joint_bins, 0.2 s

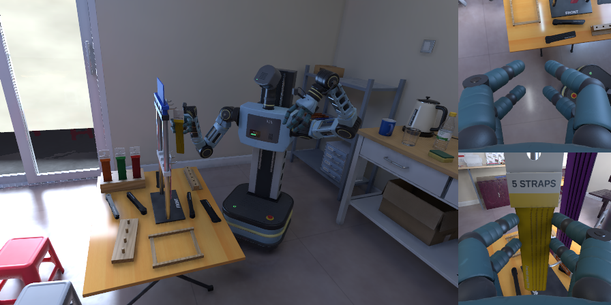R joints 11 24 32 139 59 -75 82, 487 -310 852, 94 32 -11, 33 -95 -1, 35, tips 18 -26 130, 19 26 130, -19 26 131, -19 -26 131. L joints 120 52 -71 81 114 -101 80, 488 223 972, 33 -44 -84, -80 -60 0, 22, tips 19 19 131, 19 -19 131, -19 -20 131, -19 19 130. Torso joints 351. Base. Camera 1554 427 1303, -84 -36 -40, -42 90 6

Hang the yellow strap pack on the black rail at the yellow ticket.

157 127 78 125 64 121 166 47 128 128 128 128 128 128 128 128 128 128 128 128 128 128 128 127 128 128 128 52 128 128 128 128 128 128 128 128 128 128 128 128 127 128 128 128
